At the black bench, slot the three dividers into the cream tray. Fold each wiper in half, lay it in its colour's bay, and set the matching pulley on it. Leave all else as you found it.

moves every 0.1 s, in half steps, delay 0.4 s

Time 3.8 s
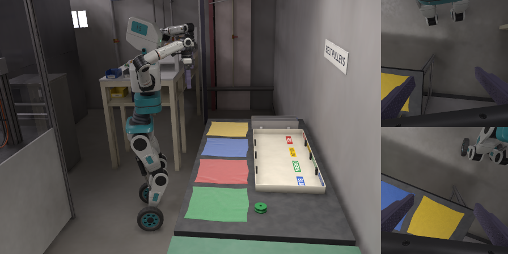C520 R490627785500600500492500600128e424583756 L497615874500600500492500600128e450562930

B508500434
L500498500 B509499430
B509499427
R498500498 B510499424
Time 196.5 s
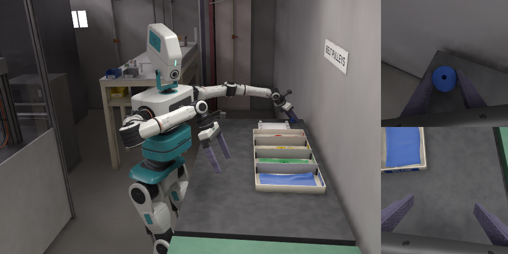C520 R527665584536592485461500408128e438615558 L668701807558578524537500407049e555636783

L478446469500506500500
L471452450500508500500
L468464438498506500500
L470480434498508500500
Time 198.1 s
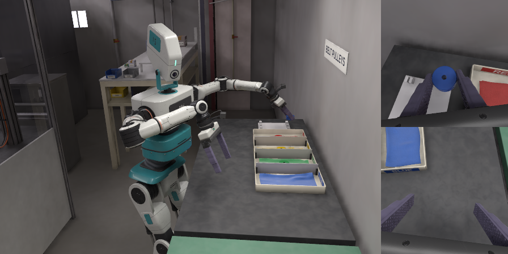C520 R527665584536592485461500408128e438615558 L647680760562578512518500402049e544630796

L468502400500510502500
L469498398498510502500
L469498396498510500500
L469498396500512500500
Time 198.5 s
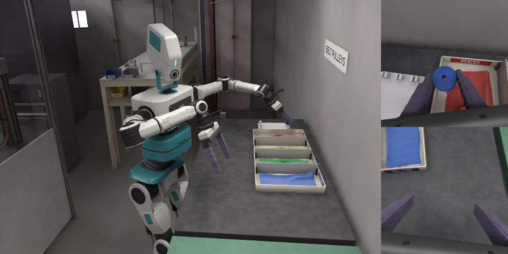C520 R527665584536592485461500408128e438615558 L640680739563577507511500401049e548629792

Re500500500 L469498396500512500500e538494444
L469498396500510500500e538492438
L469498396500510500500e536496434
L471500396500510500500e535500428
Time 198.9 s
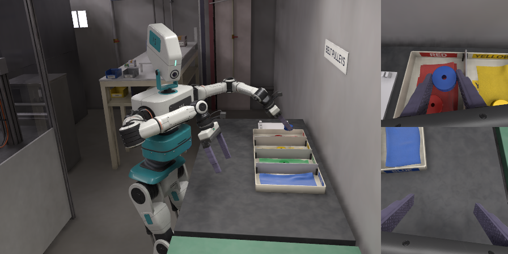C520 R527665584536592485461500408128e438615558 L633680716563578502503500400049e556629783

L471500396498510500500e531500424
L471500398498510500500e525498425
L472498400500510500500e521494425
L472498402500510500500
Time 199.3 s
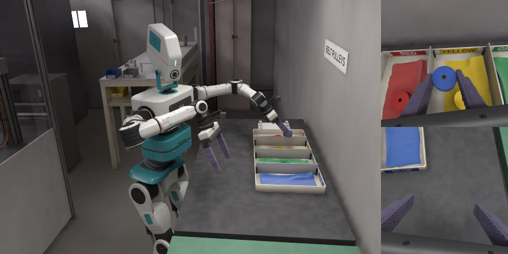C520 R527665584536592485461500408128e438615558 L626680693563578497495500400049e564629769

L474498402500510500500
L474498404498512500500
L476498408498512500500
L478500410500510500500
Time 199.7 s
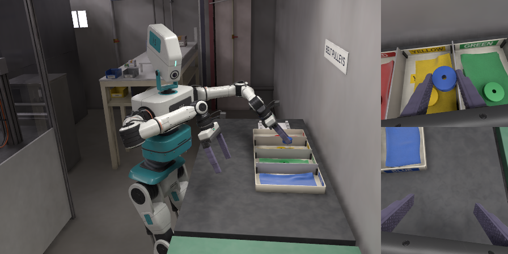C520 R527665584536592485461500408128e438615558 L620680671563578493488500401049e570628752

L478500412500510500500
L477498416498510498500
L481498421498510498500
L483498423498510500500
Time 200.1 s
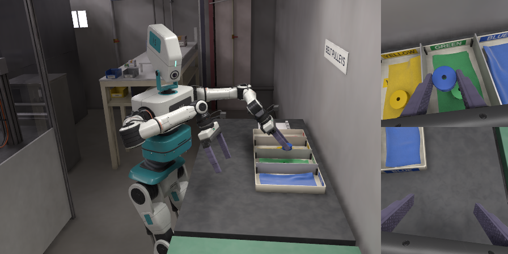C520 R527665584536592485461500408128e438615558 L614680650561578488480500402049e571628735

L483498427500512500500
L484498433500512500500
L486498437498510498500
L488498441498510498500
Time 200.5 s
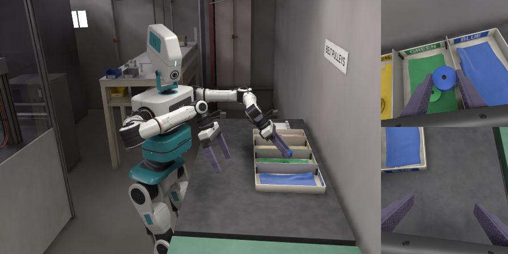C520 R527665584536592485461500408128e438615558 L609680632561578483473500404049e570629720

L490502445500510500500
L491512449
L493526453498504500500
L494538464
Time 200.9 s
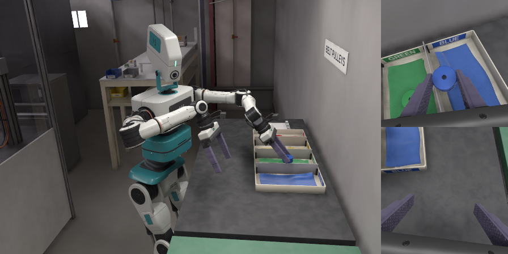C520 R527665584536592485461500408128e438615558 L606679617559578479466500406049e566629708

L496546474
L497548486500502498500
L500546496
L500542500
